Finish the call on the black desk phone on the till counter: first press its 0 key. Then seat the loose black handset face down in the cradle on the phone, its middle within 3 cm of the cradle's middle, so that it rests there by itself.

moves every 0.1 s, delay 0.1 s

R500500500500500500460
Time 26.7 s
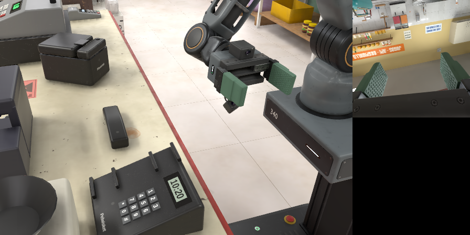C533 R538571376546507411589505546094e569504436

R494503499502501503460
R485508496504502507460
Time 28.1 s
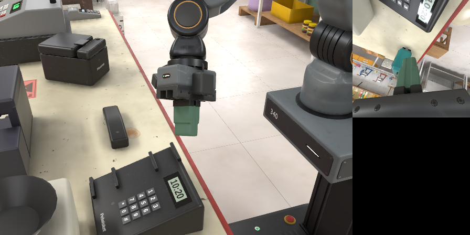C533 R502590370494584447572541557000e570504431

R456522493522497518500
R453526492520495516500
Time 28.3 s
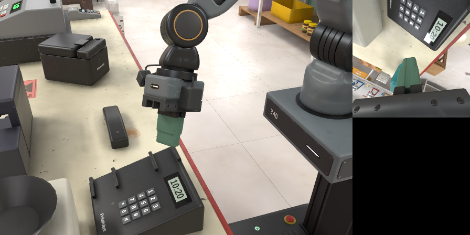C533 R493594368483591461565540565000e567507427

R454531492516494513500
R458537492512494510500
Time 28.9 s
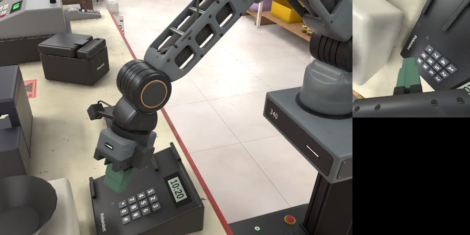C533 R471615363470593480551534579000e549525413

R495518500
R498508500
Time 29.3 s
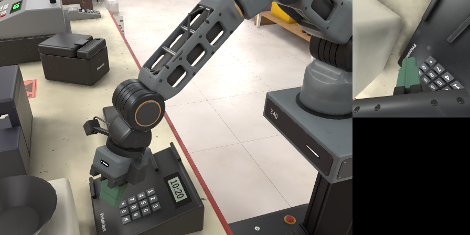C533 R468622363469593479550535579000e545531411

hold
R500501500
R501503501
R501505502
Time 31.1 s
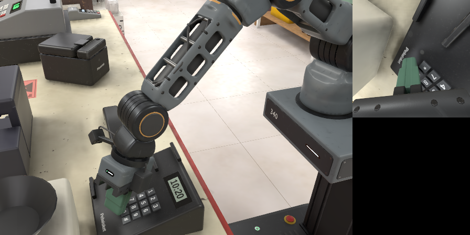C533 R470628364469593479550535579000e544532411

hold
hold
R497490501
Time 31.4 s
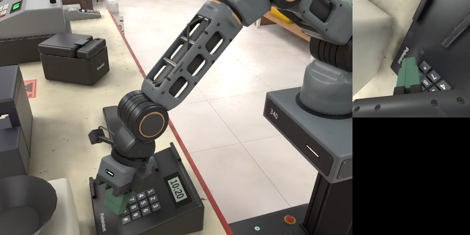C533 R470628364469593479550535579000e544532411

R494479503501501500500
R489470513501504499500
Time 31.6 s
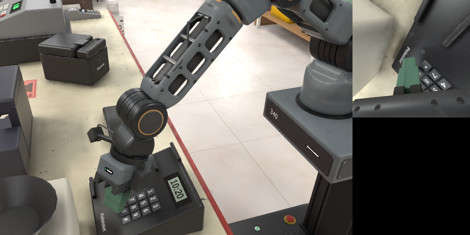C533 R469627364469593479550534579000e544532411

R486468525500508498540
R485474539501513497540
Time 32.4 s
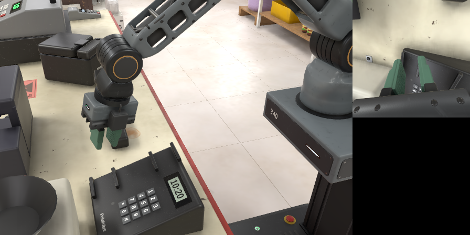C533 R461613400476597503583519553030e543525424

R493501558514521494540
R493503557514520495537
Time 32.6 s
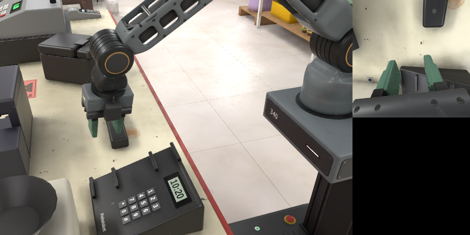C533 R459613412482597515591510541048e541527426

R493506556513517495500
R493511551509512497500
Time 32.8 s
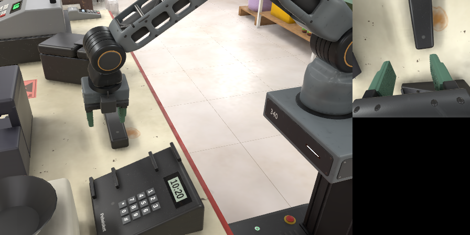C533 R458613421487596524595505531061e538529429

R494515544506507498500
R496517531
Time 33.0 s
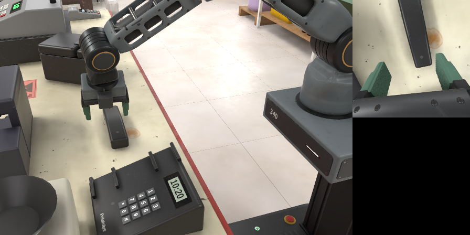C533 R456616434493594532598501521080e535532432

R497517518
R498511508
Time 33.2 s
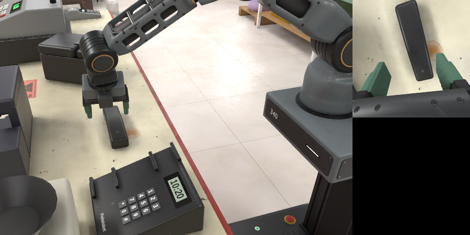C533 R455620440494594534598499519080e533534434

hold
hold
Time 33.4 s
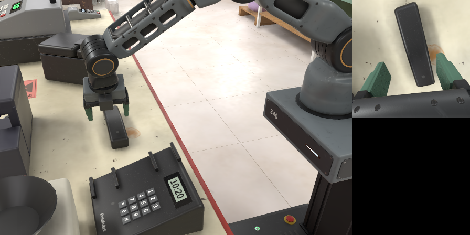C533 R455622441494594534598499519080e533536435

hold
R503505505500498500500
R506510511500496500500
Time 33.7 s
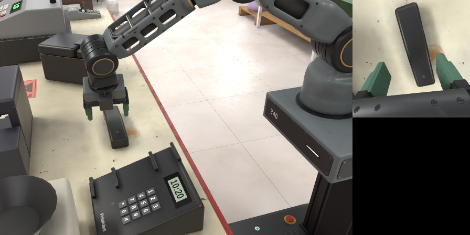C533 R455622441494594534598499520080e533536435

R508516516500493500500
R506520516500492500500
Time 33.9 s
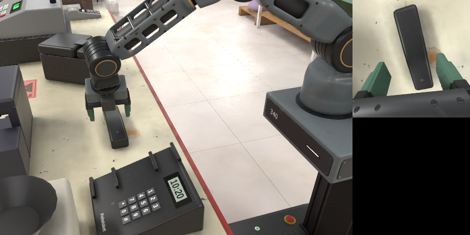C533 R456624443493594534598499522080e533535436

R503524514500494500500
R500524511500498500460
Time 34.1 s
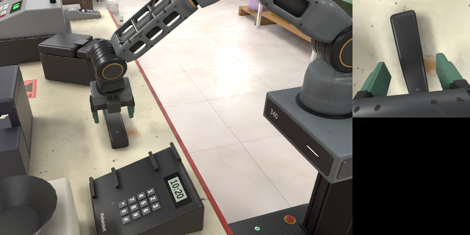C533 R458628446491594533596499528080e533535438

R499520507500500500460
R499514505500500500460
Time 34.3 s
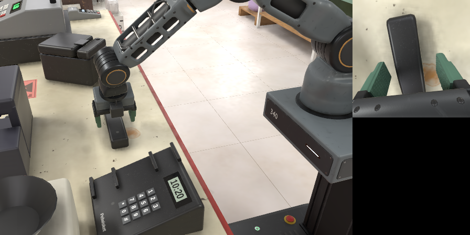C533 R458632448490594533595500530080e531537439

R499507503
R500502501500500500460
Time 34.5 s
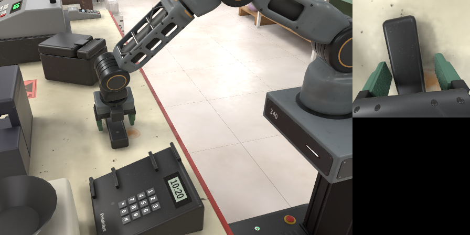C533 R457636450490594533595499530072e530539439

R500499500500500500460
R500499500500500500460
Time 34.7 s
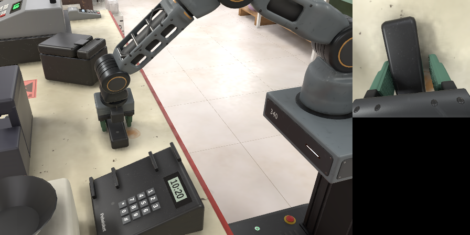C533 R457637450490594533595499530054e530539439

R500500500500500500460
R500500500500500500490
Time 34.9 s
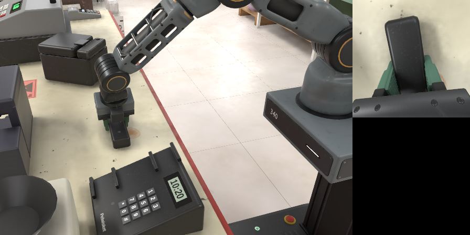C533 R457637450490594533595499530040e530539439

R500498500500500500490
R500489499500500500490
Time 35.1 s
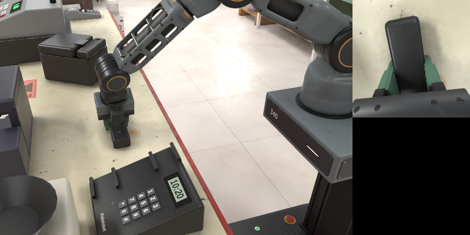C533 R457637450490594533595499530040e530539439

R500476497500498500500
R501465489500489500500
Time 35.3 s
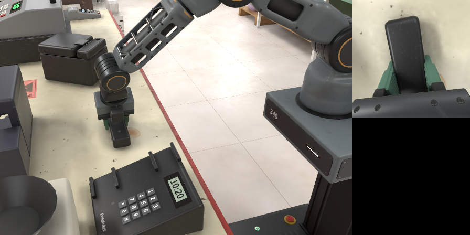C533 R457636450490594533595499530040e530538439

R502460481500479500500
R504463474500473500500
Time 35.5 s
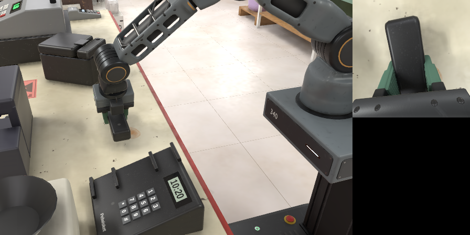C533 R457628449488594532593499536040e533534439

R505472469499471499500
R505481467499471499500
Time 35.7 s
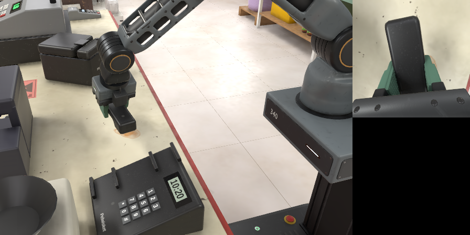C533 R458620443482594530585500553040e538527437

R505486465499470498500
R506491465498471497500
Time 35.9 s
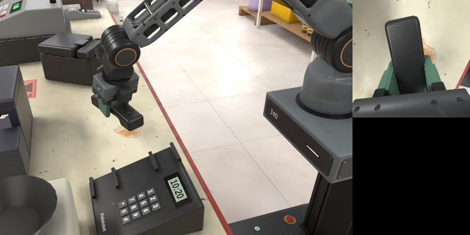C533 R459616436477594525572499570040e541524435

R506494465497471497500
R507496465497471496500
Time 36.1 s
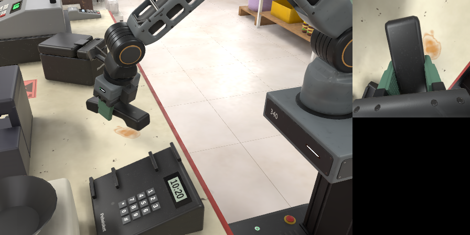C533 R460614429474595519555499583040e544522434

R507495465498471495500
R508496464498471493500
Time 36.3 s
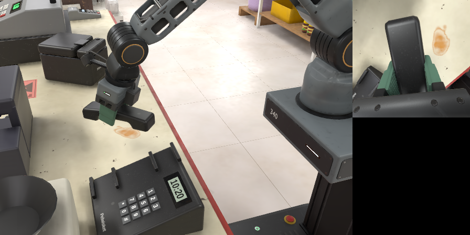C533 R462613422473596511537500593040e545520432

R509497464499471491500
R510499462500472490500
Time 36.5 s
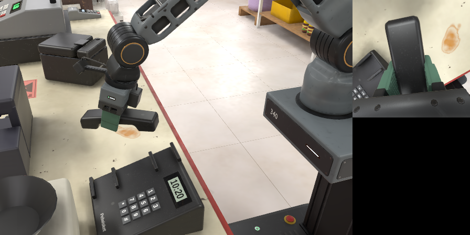C533 R463612414476597505516499599040e546520431

R511501460500473489500
R514507459501478490500
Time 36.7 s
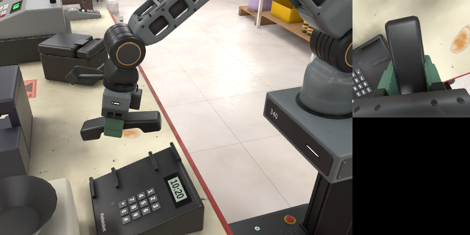C533 R466612406482598500495499600040e545522428

R515513461501484492500
R514516470501491496500
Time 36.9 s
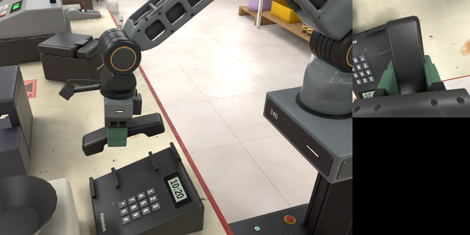C533 R468613398490599498479499598040e544524424

R510515482
R506510492
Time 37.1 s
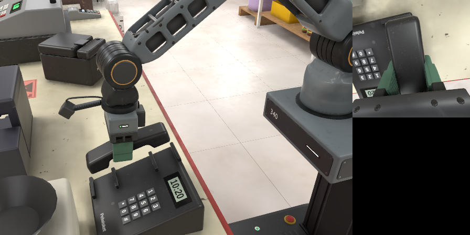C533 R471617391494600499471499596040e543527421

hold
R500500500
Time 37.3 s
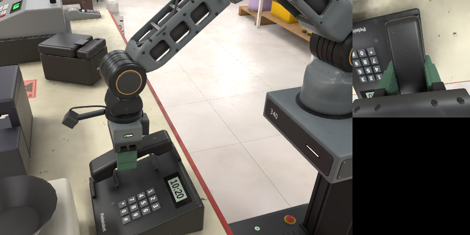C533 R473619389493600499471499596040e543528420

hold
hold
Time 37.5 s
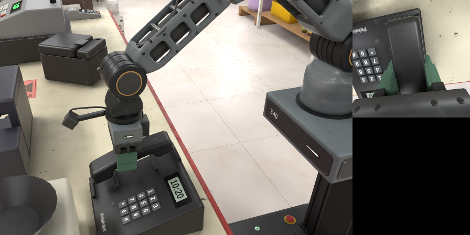C533 R473619388493600499471499596040e543528419

hold
R500500500
R499502499
R499504499
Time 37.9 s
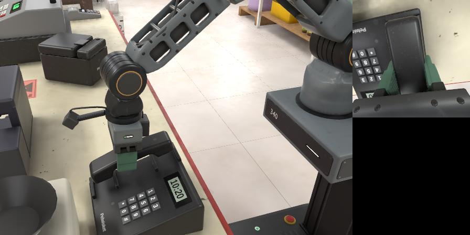C533 R473619389493600499471499596040e543528420

R499505499
R500505499
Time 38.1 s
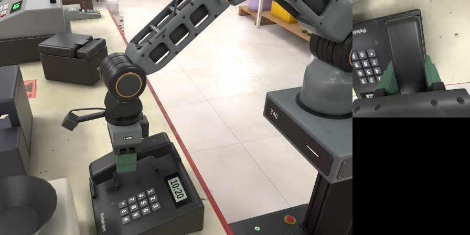C533 R472620388493600499471499596040e542528419

R500505499
R501505500
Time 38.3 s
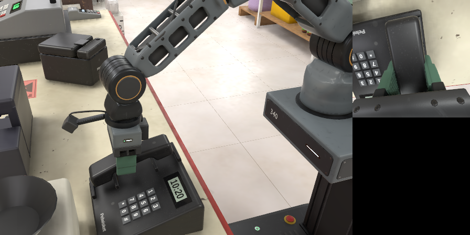C533 R472622388493600499471499596040e542529419

R501505501
R501505501
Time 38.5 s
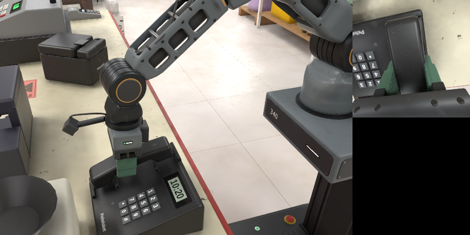C533 R472622388493600499471499596040e542529419

R501504501
R502504501
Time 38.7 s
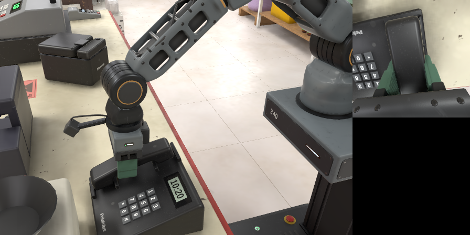C533 R472624388493600499471499596040e542530419

R502505501
R502505500
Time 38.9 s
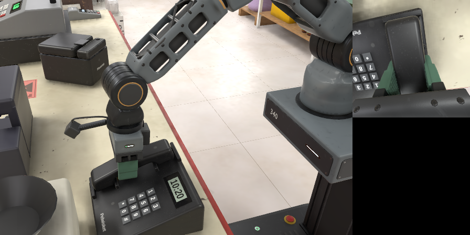C533 R473625388493600499471499596040e541530419

R502505500
R500499500
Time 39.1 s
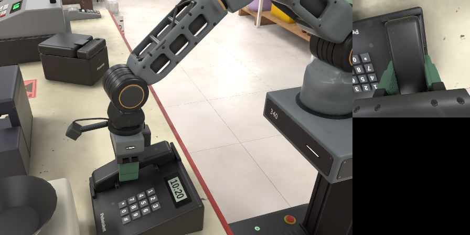C533 R473626389493600498471499596040e541530419

hold
hold
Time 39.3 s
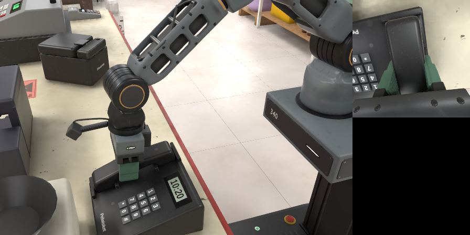C533 R473626388493600499471499596040e541530419

hold
hold
hold
R500500500500500500526
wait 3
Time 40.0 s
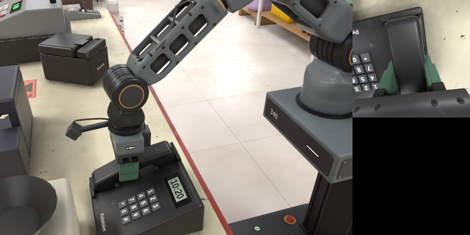C533 R473626388493600499471499596040e541530419

hold
hold
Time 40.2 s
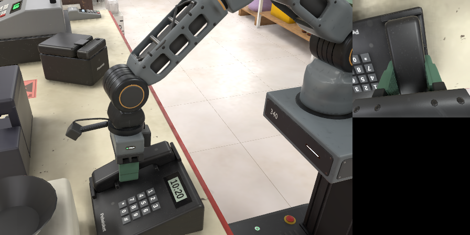C533 R473626388493600499471499596046e541530419

hold
hold
